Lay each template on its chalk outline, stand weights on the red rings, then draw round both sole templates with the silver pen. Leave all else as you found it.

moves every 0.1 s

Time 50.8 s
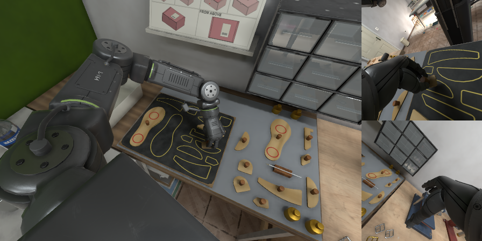C553 R619582241515594531540466585081t513490603i518589604m503590605r489590602l476588586e585572138 L525638325500600501474499596010t512474605i520452606m505451605r492464547l482465542e455563343 E540552

L510512457500538500500
L506514471500524500500
L503514485
L499511495
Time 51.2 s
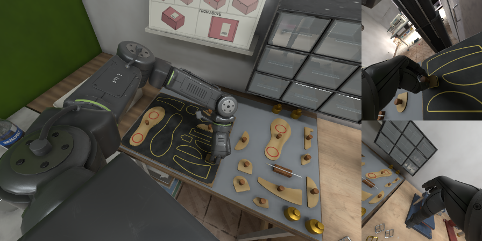C553 R619582241515594531540466585081t513490603i518589604m503590605r489590602l476588586e584572139 L528642315500600501508499600010t513474605i520452606m505451605r492464547l482465542e467565343 E540552

L498509499t501492498i498506498m500502500l500500501
L498505500r500500501
Lm500502499l500501501
Li499506498l500501501
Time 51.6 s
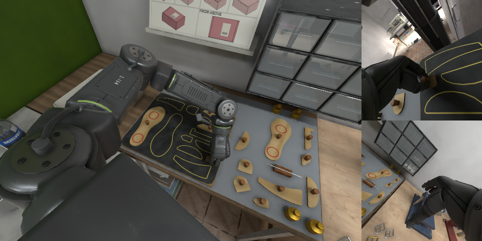C553 R619582241515594531540466585081t513490603i518589604m503590605r489590602l476588586e585572139 L528644314500600500508500600010t513474605i520451606m505451605r492464548l482465543e468566343 E540552

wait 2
L499499500
L499498500500501500500
L499497500500502500500
L500498499500504500500
